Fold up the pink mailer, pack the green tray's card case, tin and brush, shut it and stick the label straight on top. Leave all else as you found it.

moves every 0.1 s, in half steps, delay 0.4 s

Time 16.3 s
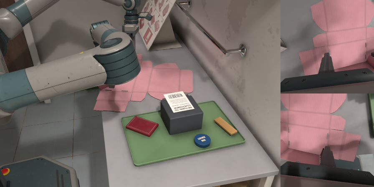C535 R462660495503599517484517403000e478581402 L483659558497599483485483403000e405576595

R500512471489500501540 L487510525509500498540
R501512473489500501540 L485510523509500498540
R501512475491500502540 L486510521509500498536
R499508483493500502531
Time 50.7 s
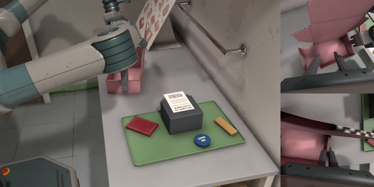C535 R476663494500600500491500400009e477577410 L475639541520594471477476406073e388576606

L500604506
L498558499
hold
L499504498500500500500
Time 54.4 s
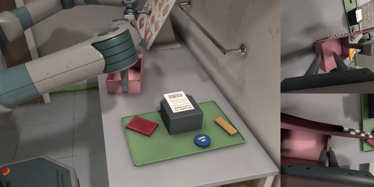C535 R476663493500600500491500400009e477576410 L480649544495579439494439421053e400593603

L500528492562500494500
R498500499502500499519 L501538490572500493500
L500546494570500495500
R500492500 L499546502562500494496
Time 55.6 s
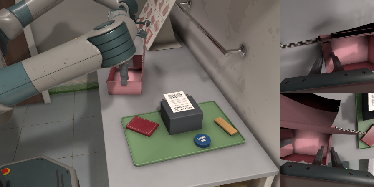C535 R476651494502600501491501400028e475572410 L481661546500600496492496400027e409577592

R462484641536464429500 L499504502500500500490
R462486641536462429493
R465488640536462429500
R472494636535466435497
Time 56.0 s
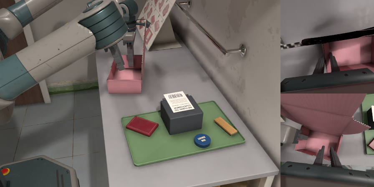C535 R473643507524596513504512401023e471562416 L481662547500600499492499400020e410576591

R494516617526474451500
R518536592517484469495
R524548555511492484500
R518548526
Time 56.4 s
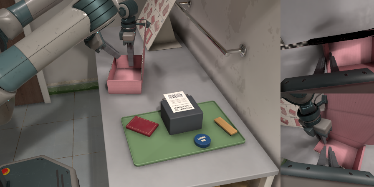C535 R467641533556571541535524410003e464557434 L481662548500600500492500400016e410576591

R509546507 L499500498500500500490
R502546501
R501550498e504532516 L499500496500500500495
R502556501e504532516
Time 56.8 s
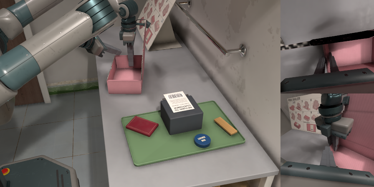C535 R468646548563556553548525416000e462565447 L481662548500600500493500400015e410576591

R502554501e502530515
R502550501e506528508
Re504526509
L500500494500500500504
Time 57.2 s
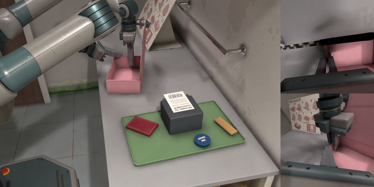C535 R469649548565553555548527417000e463570449 L481662548500600500492500400010e410576591

hold
R502548501
hold
hold
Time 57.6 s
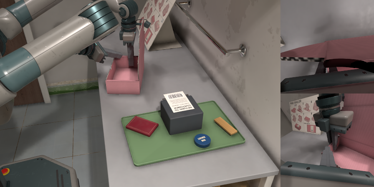C535 R469650548566550556549528417000e463571450 L481662548500600500492500400015e410576591

hold
R502514501 L499500496498500499515
R497480495487500509500 L499492496
R481446472486506515500 L500456500
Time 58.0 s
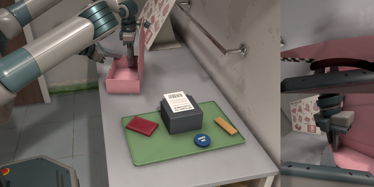C535 R469650548566550556549528418000e463572450 L481662548500600501492501400015e410576590

R462418442484516518500 L498410501500500500500
R464424400476534535500e498440449 L492380506500508500500e481448495
R475456368463550552512e512468443 L487378515500520500500e478450498
R495488349453558566500 L483404537500540500500
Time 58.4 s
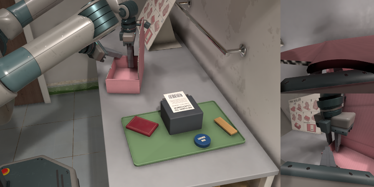C535 R469650548565553555549527417000e463570449 L481663547500600500492500400030e410576591

R503502341449558571516 L477430560500560500506
R511504341456538560500 L469446574500576500500
R520502341464510548515 L465450581502582501506
R536500344477480531500 L465452580502584501500e452506536
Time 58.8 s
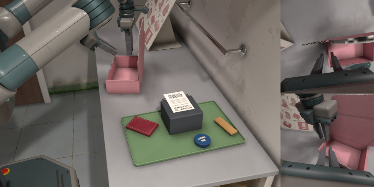C535 R464639533560573533526521406012e461559442 L480644549500600500486500401030e406569591

R548500345484458520514 L465454580502584501507e455504533
R553500347490446512500 L465454580502584501500e456506531
R554500351493442510513 L465456580500582500507e459506528
R553500355493440509500 L473468559500560500500e472506519
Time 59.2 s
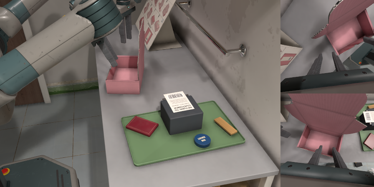C535 R466639511539592505503504400043e467559428 L476636560500600499452499412042e398568597

R553500355493440509513 L485480531500534500504
R554500353493440509500 L493492509
R554502353495440509513e472554334 L498498499502504501500
R556500354495438509500e462552348
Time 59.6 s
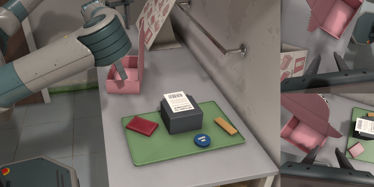C535 R476639483527596508534498406070e473564399 L470628575500600499414500449056e390569602

R555502357496440507527e457552363
R545530376494446507500e464556392
R536560400495458505500e474558422
R522560436495474503500
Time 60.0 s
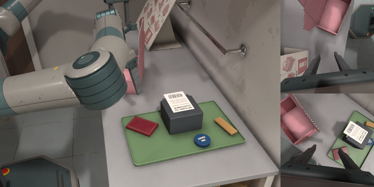C535 R485639459518597513564499423096e471573369 L469627578500600499409500458060e388569604

R511538468498486501500
hold
hold
hold
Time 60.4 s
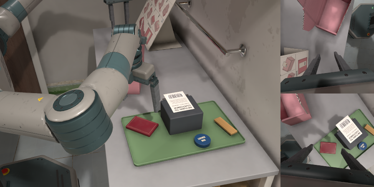C535 R492645440510598516584500445123e465582348 L469627577500600500409500458060e388569604

hold
R499542504
R498584508
R498606508
R498596506
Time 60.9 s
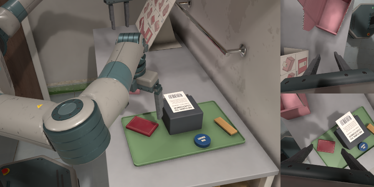C535 R493648437509598515586500449123e464585345 L469627578500600500409500458060e388569604

R498560501
R496530499501500498464
R496508499
hold
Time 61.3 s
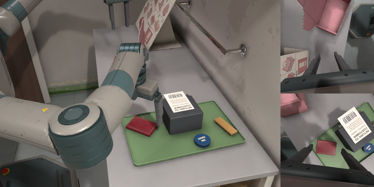C535 R493658438509598515586500449123e465590346 L469627578500600500409500458060e388569604

R498500501
hold
hold
hold
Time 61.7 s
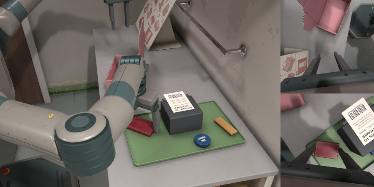C535 R493666438509598515586500449099e466594346 L469627577500600500409500458060e388569604

hold
R498452501e498474501
R498406501e493450502
R495364505500502500500e492434506
R487360515500506500500e497430520
R468392553499522502500e514434554
R446434595499538502500e532436594
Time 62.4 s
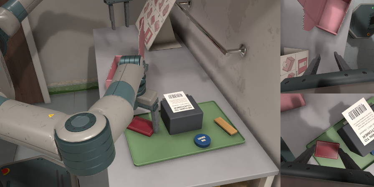C535 R493665438509598515586500449099e466593346 L469627577500600500409500458060e388569604

R428470629499552502500e543442626
R422488644500558500500e545446652
R425496649500560500500e538450667
R430500653502560501500e529454678
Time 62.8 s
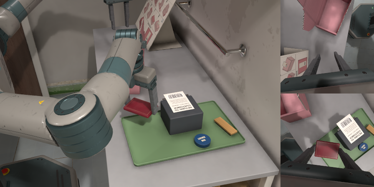C535 R492644441510598515584500445099e465582348 L469627577500600500409500458060e388569604

R446502657502562501500e518462686
R459502661502562501500e507470691
R477504664502562499500e496482692
R489506665502560499500e485490687
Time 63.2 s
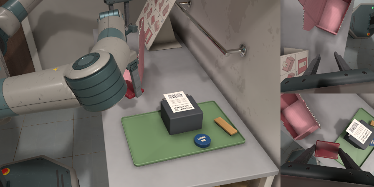C535 R480641464514599510563499422099e472572372 L469627578500600500409500458060e388569604

R497508665502560499500
R499512660502558499500
R501536631502548499500
R501564594502536499500
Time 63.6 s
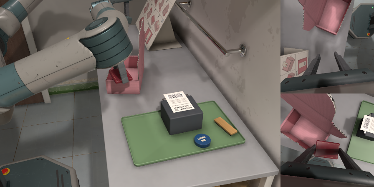C535 R473641490516599505531499405099e473566403 L469627578500600500409500458060e388569604

R502592551
R502604521 L499496496
R503598505502502499500
R501580498
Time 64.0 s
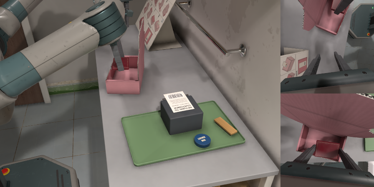C535 R472643514517599499502499400099e469567433 L469627578500600500409500458060e388569604

R499550498
hold
hold
hold
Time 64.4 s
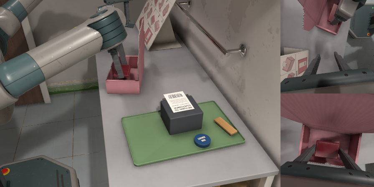C535 R472660524517598498490500400099e469576442 L469627578500600500409500458060e388569604

hold
hold
hold
R499496496
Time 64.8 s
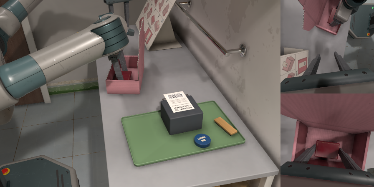C535 R472666524517598498490500400099e470580442 L469627578500600500409500458060e388569604

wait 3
R499498498
hold
hold
R499498498500500500510
R499498498500500500509
hold
hold
